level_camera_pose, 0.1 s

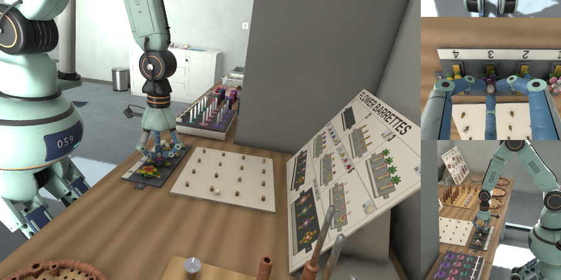R -117 348 643, 1 100 0, 69 0 73, 20, tips 0 -18 132, 16 9 133, -15 9 132. Base. Camera 383, 3 41 91, 100 -8 0
R471587411501600500569500573020t500500500i500500500m500500500 B500500500

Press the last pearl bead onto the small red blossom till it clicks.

R472581410501600500569500572020
